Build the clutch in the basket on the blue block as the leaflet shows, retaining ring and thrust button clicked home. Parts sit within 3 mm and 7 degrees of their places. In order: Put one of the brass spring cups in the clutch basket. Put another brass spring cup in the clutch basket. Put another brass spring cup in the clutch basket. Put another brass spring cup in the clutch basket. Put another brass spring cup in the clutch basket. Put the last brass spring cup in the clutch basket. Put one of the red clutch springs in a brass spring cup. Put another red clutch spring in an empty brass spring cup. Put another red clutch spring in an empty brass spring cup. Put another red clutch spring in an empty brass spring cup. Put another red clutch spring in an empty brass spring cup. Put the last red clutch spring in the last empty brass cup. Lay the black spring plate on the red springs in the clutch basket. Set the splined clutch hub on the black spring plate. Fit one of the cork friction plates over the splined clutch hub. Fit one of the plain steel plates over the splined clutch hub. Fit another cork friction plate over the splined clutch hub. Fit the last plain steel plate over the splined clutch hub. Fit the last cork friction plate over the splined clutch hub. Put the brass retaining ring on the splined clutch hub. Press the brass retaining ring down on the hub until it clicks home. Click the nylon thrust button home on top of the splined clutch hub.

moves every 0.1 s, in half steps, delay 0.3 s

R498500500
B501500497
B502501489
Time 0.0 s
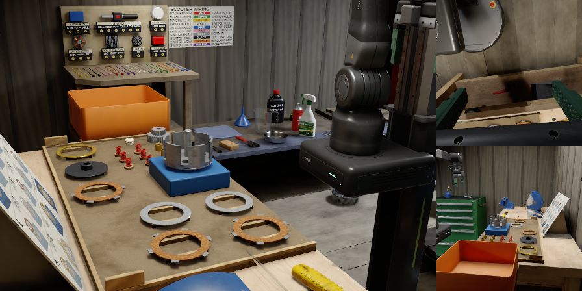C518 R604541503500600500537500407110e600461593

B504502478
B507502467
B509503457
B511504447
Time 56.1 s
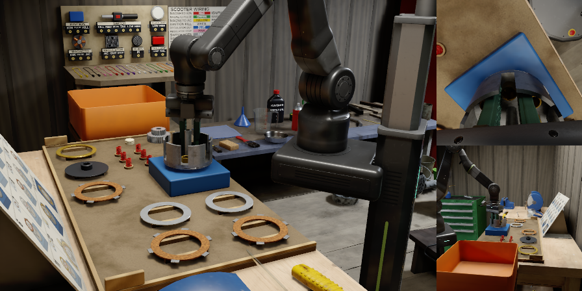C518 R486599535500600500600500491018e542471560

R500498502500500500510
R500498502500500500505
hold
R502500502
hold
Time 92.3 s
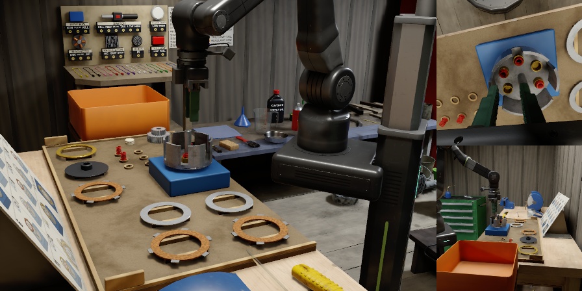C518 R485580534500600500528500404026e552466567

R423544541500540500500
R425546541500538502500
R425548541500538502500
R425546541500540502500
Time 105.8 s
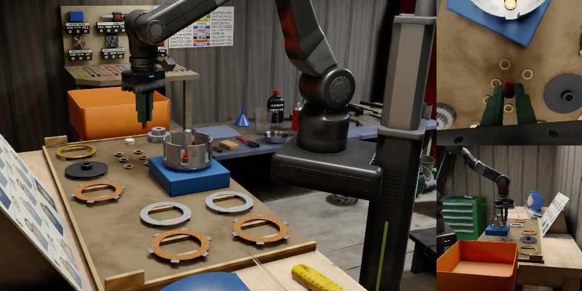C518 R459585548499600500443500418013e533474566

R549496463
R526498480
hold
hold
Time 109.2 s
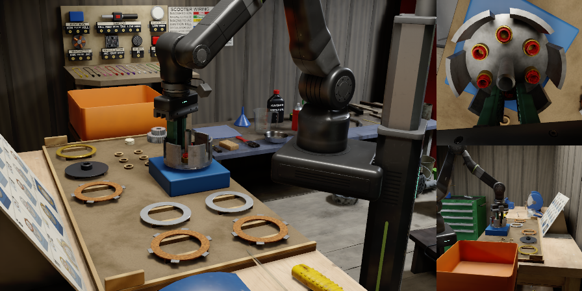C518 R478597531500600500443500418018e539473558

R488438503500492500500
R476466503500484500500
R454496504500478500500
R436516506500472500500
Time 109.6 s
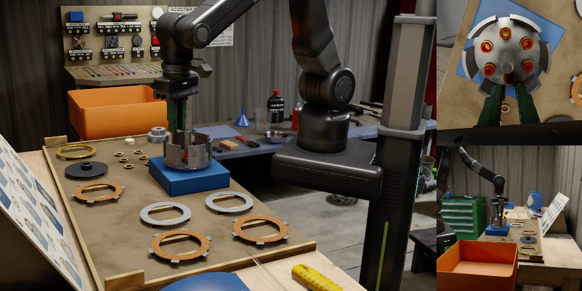C518 R478584531500600500443500418018e545469563

R426532508500466500500
R426538508500464500500
R426540508500464500500
R426542506500466502500
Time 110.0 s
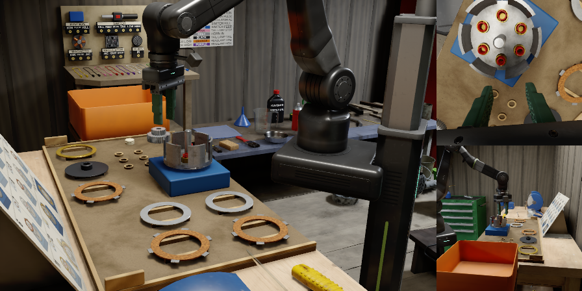C518 R468581531500600500457500410041e540472562

R428542508500466502500
R428540508500464500500
R426538508500464500500
R426538506498466502500
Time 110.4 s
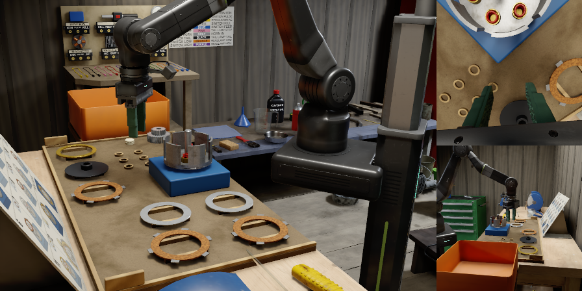C518 R452590533500600500482500402041e525480558

R426534506498466502500
R426526506500466502500
R438516505500472502500
R456508505500482502500
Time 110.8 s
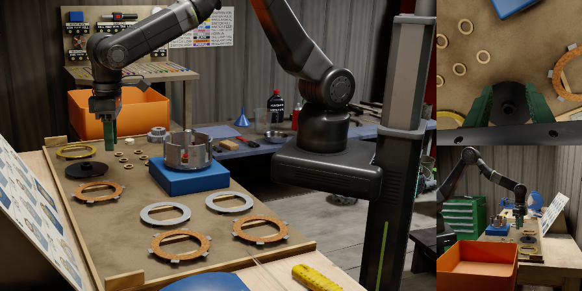C518 R436599534500600500509500400041e511491555

R480502504500490500500
R496498501
hold
hold
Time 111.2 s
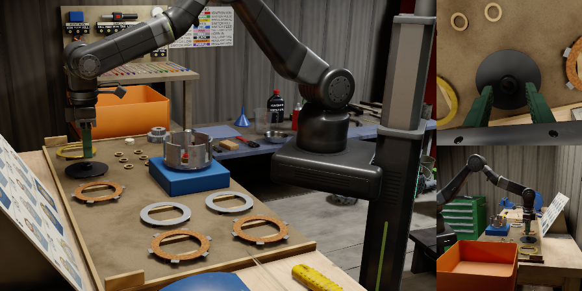C518 R422604535500600500529500404041e502501554

hold
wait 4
R506512501
R506526501
R504532499
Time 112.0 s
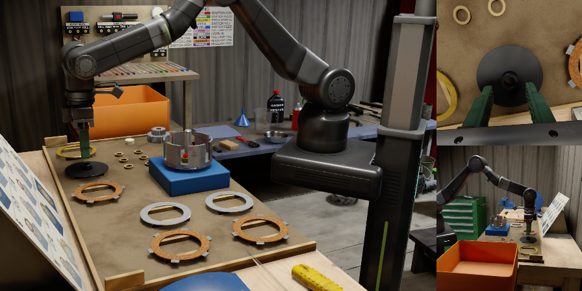C518 R421604535500600500530500405041e501502554

R502526500
R504520501
R504514501
R502508502
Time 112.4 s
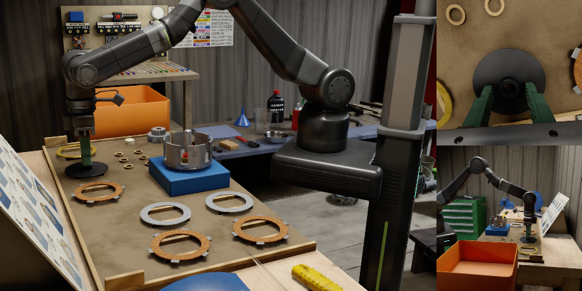C518 R421609535500600500530500405041e500504553

hold
hold
R502496502500500502482
hold
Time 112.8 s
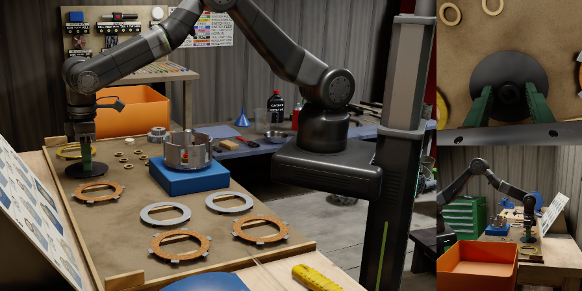C518 R422612535500600500530500405041e499505553

hold
R502498500
hold
hold
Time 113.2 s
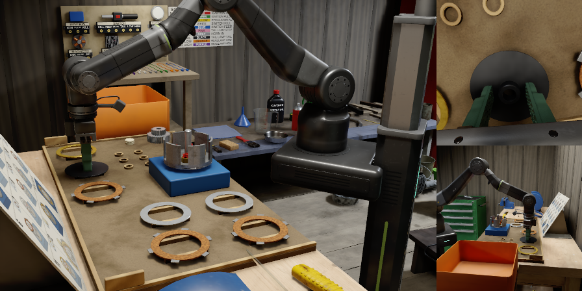C518 R422612535500600500530500405035e499505553

R502498500498500500495
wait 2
R504478501500500500500
R510454500
R530430498
R550418495
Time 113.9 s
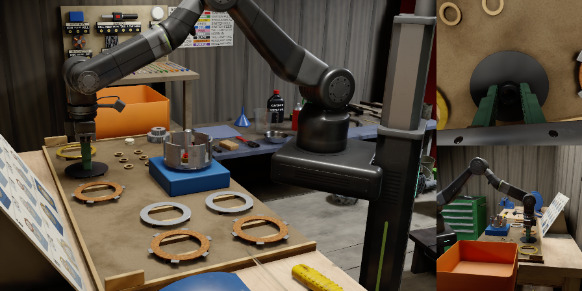C518 R422612535500600500530500405027e499505553

R570420491
R582432490
R590444489
R594450488
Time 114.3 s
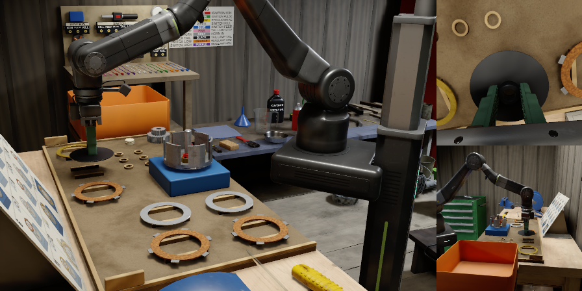C518 R427600534499600500530500405027e507496555

R597456487
R599462486
R601468486
R601474486
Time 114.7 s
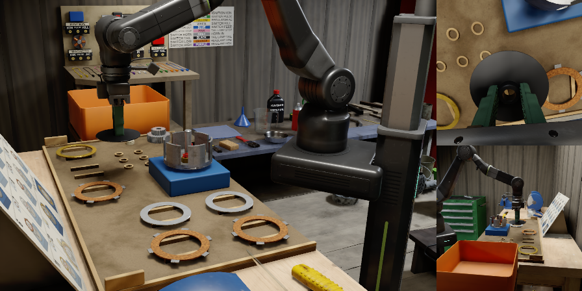C518 R445587532499600500530500405027e522482557

R602482488
R598488489
R582494490
R560500493
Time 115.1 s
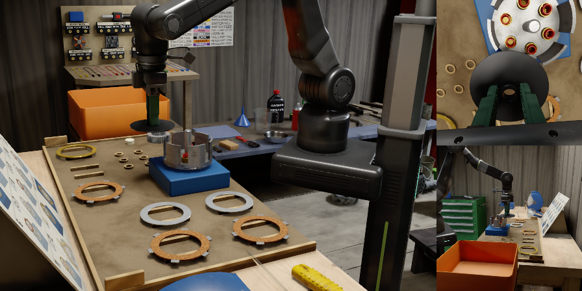C518 R467581528499600500530500405027e539472560

R530502498
R508500500
hold
hold
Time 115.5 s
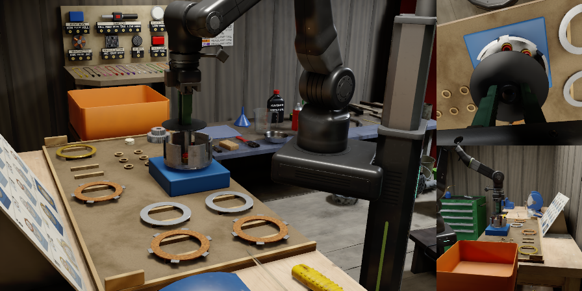C518 R484580526499600500530500405027e550468564

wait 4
R500498502
hold
hold
R502516502
R502532502
R502540502
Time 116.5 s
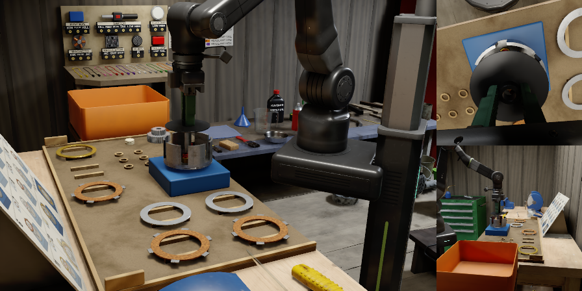C518 R485580526500600500530500405027e551468564

R500538502
R500534502
R500526502
R500518502
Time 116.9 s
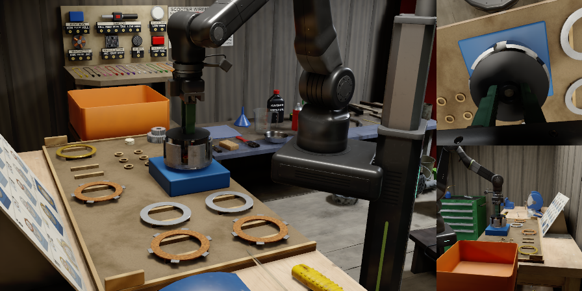C518 R485586526500600500530500405027e548469561

R500514502
R500508502
hold
hold
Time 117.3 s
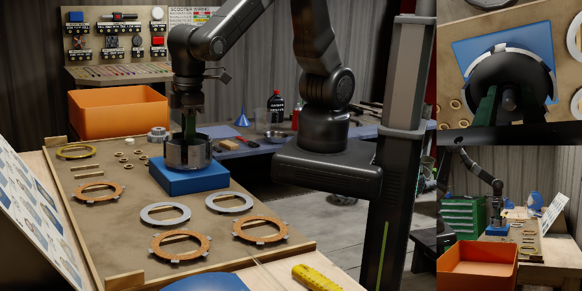C518 R485593526500600500530500405027e545471559

R502498502500500500510
R502498502500500500507
hold
R500498502
hold
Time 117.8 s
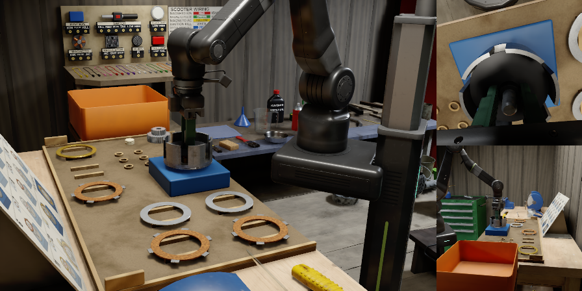C518 R485594526500600500530500405027e544471558

hold
hold
hold
hold
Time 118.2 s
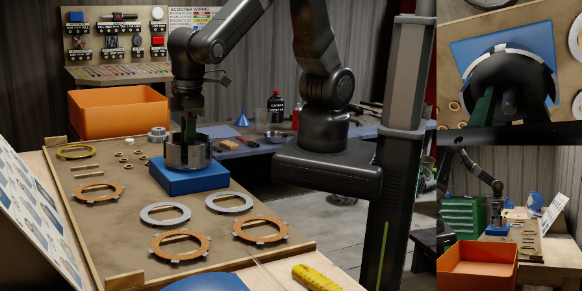C518 R485594526500600500530500405034e544471558

R502476502
R500454502500500500520
R498440511
R493440524500498500500
R486456548500496500500
R477480573500496500500
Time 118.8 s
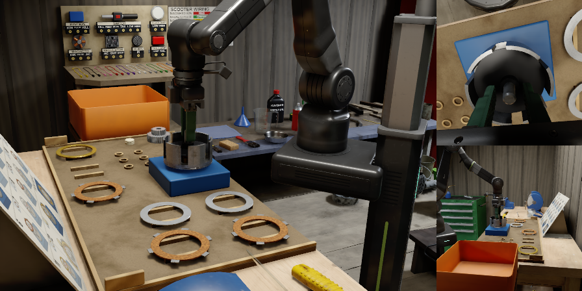C518 R485588526500600500530500405034e547470560

R470504588500496500500
R468520595500496500500
R468530597500496500500
R470536597500496500500
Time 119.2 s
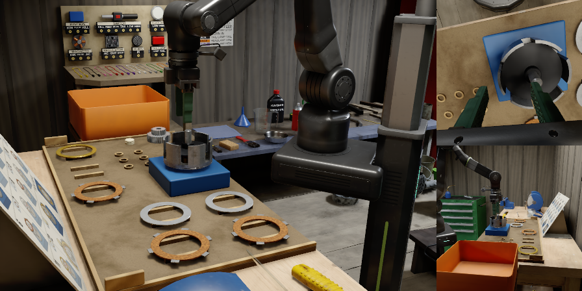C518 R481580538500600500533500405054e550467567

R470538595502496500500
R470538595502496502500
R470538595500496502500
R470538595500496502500
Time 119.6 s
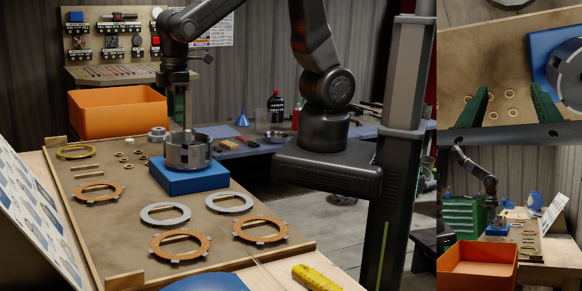C518 R474587558500600499536499407054e544468572

R470538595502496500500
R470536595502494500500
R470530595
R471524592500496502500
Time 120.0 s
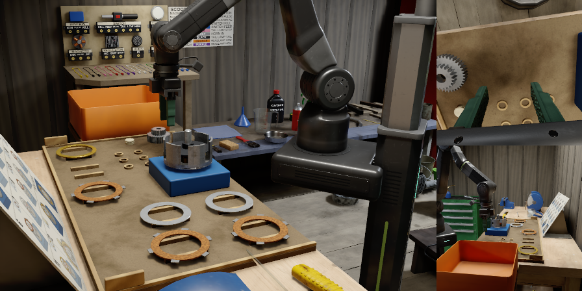C518 R467596578500600499538499408054e534471577

R476516577
R483508555502498502500
R492500528
hold
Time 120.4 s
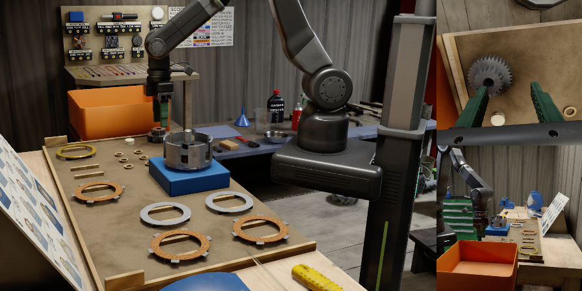C518 R460602598500600499542499409054e524476585

R502498500500500500500
R502500500
hold
hold
R502498500
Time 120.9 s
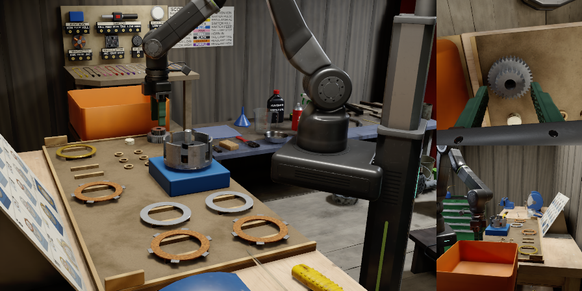C518 R458602603500600500542500409054e521477588

hold
R503498497
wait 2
R502498502
hold
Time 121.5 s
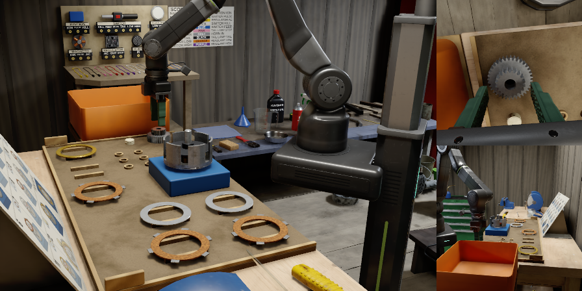C518 R458603603500600500542500409054e521477588

R502504500
R504518499
R504526499
R502526500
R502520500
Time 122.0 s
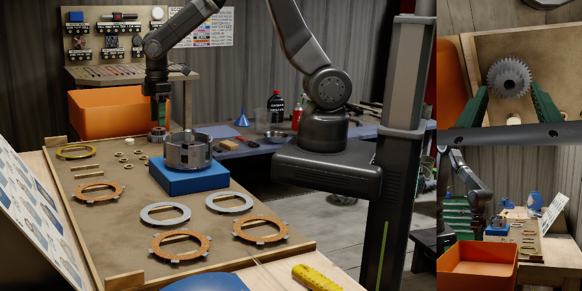C518 R458604603500600500542500409054e521477588

R502516502
R502508502
hold
hold
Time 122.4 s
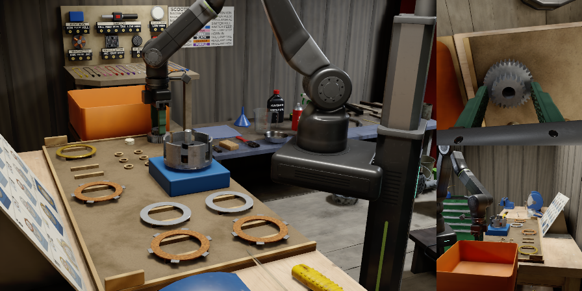C518 R458609603500600500542500409054e517480588

R502498500500500500483
hold
hold
hold
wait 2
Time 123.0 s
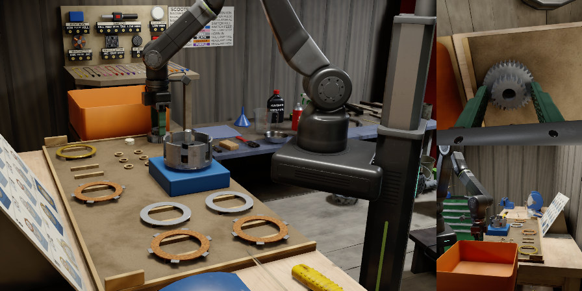C518 R458610603500600500542500409054e516480588

hold
R504500499500500502494
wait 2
R504478499
R505454495
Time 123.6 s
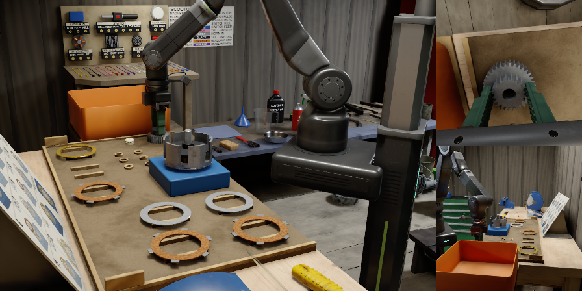C518 R458610603500600500542500409042e516480588

R511432475
R518424453
R525428429
R530438414
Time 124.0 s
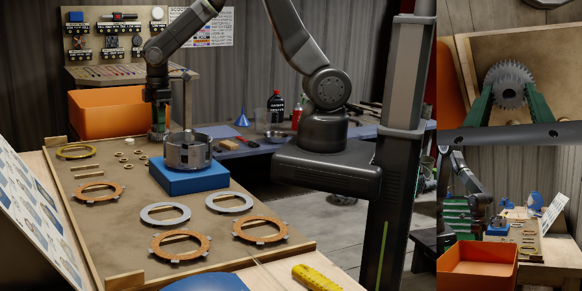C518 R459606603500600500542500409042e520478588

R535448406
R536452404
R536456402
R535458400
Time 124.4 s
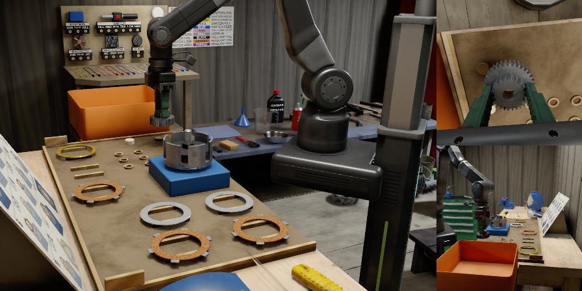C518 R463592588500600500542501409042e533471582

R535462400
R537466398
R537470398
R537474398
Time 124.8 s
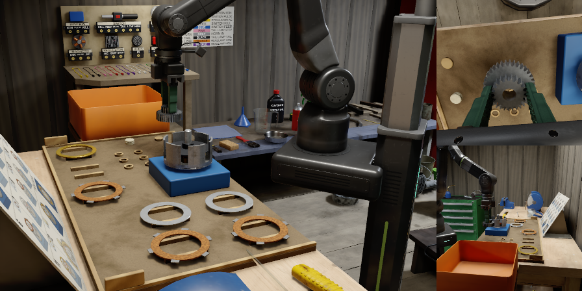C518 R471583567499600500542501409042e544467577

R537478396
R535484398
R529490418
R522494440
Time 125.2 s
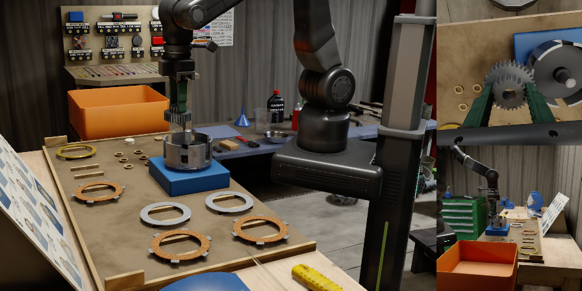C518 R478577545499600501542501409042e550466571

R512496469
hold
hold
R500496502
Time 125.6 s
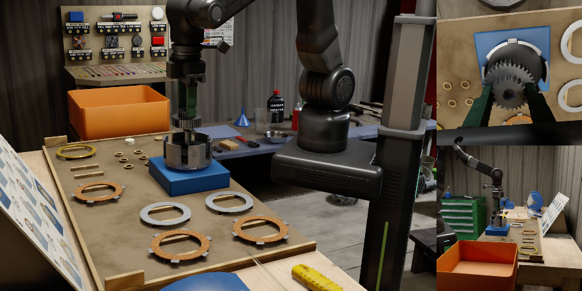C518 R485575527499600500542501409042e553466566

hold
hold
R500496502
hold
hold
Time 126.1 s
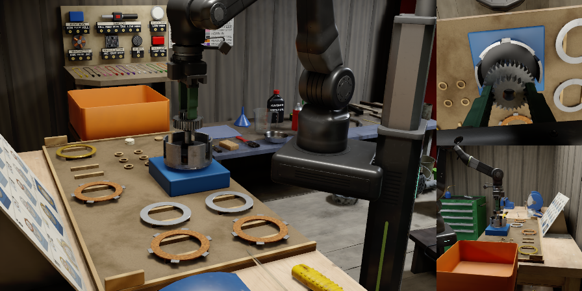C518 R485575526500600500542500409042e552467565

hold
R501514504
R503530503
R502536502
R502534502
R500528502
R500524502
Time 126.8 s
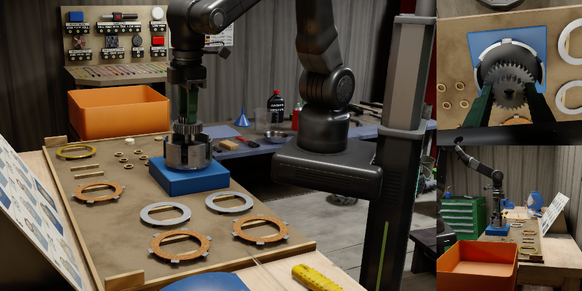C518 R485579526500600500542500409042e551467564

R502516502
R502512502
hold
hold
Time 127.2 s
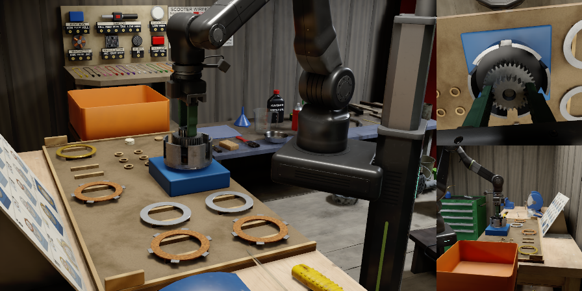C518 R485586526500600500542500409042e548469561

hold
R500498502500500500510
R500500502500500500506
hold
hold
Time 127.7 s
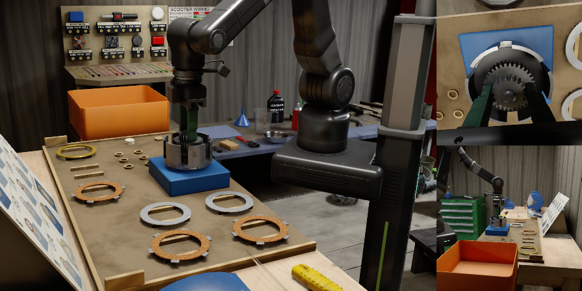C518 R485589526500600500542500409042e547470560

R502498502
hold
hold
hold
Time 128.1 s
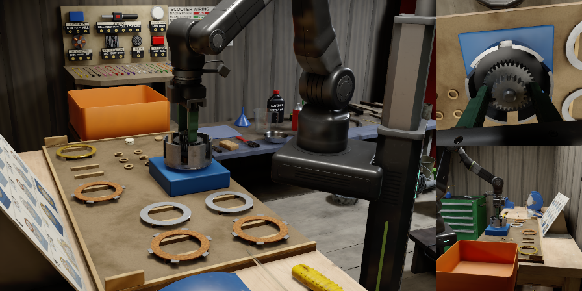C518 R485589526500600500542500409048e547470560

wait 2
R500478502
R502460498500500500497
R502460481
R503476458
R501498428
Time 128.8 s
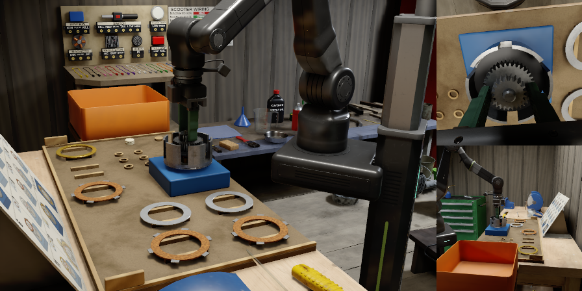C518 R485587526500600500542500409048e547469561

R502516407
R502528397
R502534397
R502536397
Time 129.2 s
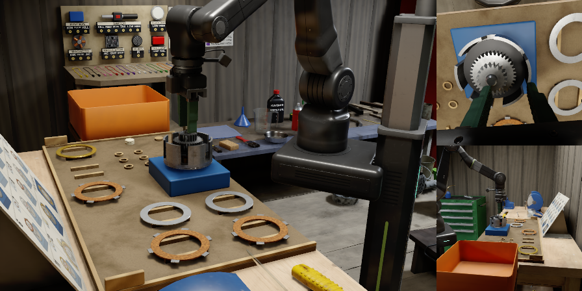C518 R485582517500600500542501409045e548470558

R502538397
R502538397
R502538397
R502536395
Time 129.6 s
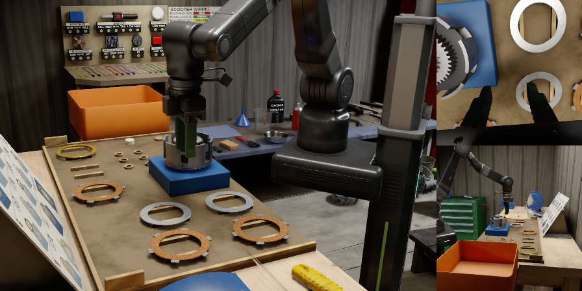C518 R485589494500600501542501409045e544477543

R502532395
R502528395
R503524399
R502516416
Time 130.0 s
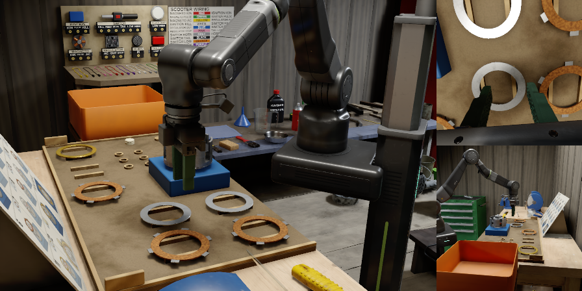C518 R486597471500600501542501409045e540489528

R501508438
R501502469
R500498492
hold
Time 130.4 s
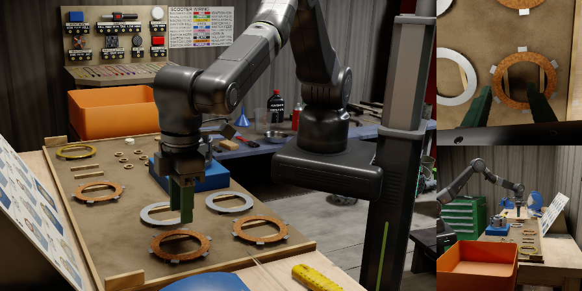C518 R486603450500600501542501409045e539502514

R498498502
hold
hold
hold
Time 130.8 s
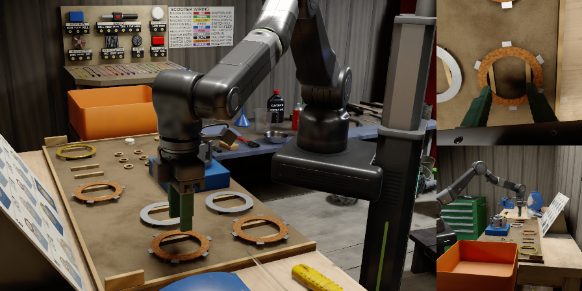C518 R486603445500600500542501409045e539505512

R499498504
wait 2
R500500502
hold
R500506500
